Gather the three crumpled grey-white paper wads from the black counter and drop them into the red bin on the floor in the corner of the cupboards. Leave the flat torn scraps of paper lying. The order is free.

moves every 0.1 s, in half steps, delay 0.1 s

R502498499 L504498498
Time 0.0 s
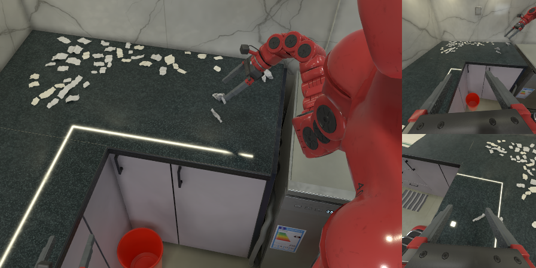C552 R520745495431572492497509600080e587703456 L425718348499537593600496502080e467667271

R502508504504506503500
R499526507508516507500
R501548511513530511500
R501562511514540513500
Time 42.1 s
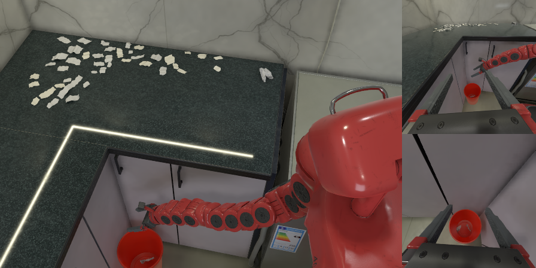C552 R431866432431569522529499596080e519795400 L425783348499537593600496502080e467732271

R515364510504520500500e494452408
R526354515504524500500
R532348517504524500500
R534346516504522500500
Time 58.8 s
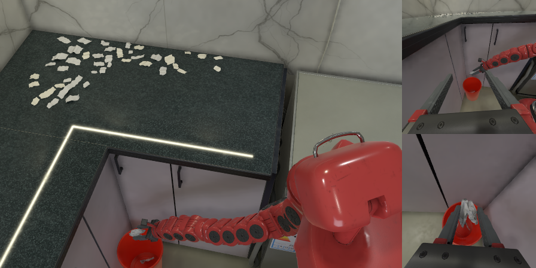C552 R431899432432569523527494596039e518827401 L425815348499537593600496502080e467764271

R501504502
hold
hold
hold
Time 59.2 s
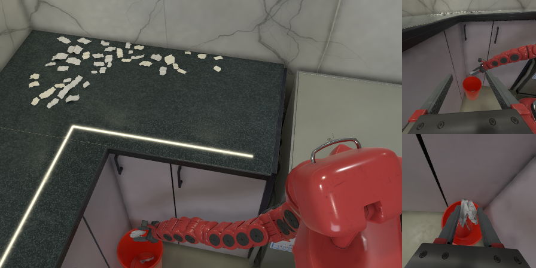C552 R431902432432569523527494596039e519830400 L425817348499537593600496502080e467767271

R503498501500500500540
hold
hold
hold
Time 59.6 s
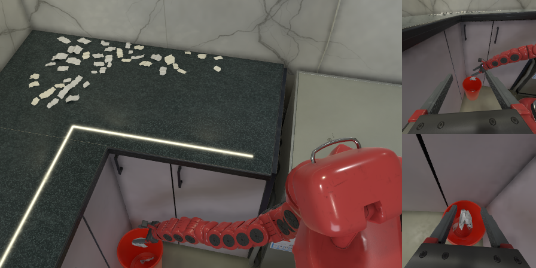C552 R431902432432569523527494596065e519830400 L425817348499537593600496502080e467767271

hold
hold
R504486498
R511456494
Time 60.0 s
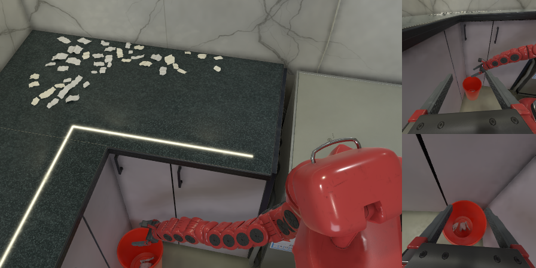C552 R431902432432570523527494596079e519830400 L425817348499537593600496502080e467767271

R519420492
R527388490e509460411
R534374491e505448407 L502498499
R537376494e501440418
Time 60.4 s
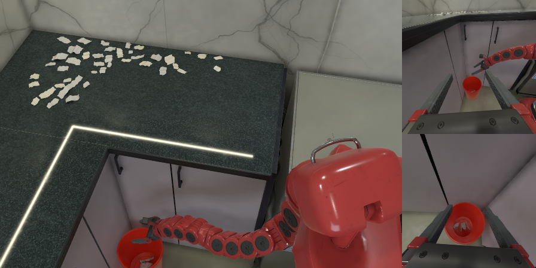C552 R433891430431569522526495596079e520828392 L425817348499537593600496502080e467767271

R535388493
R529404496
R524428494
R516456496
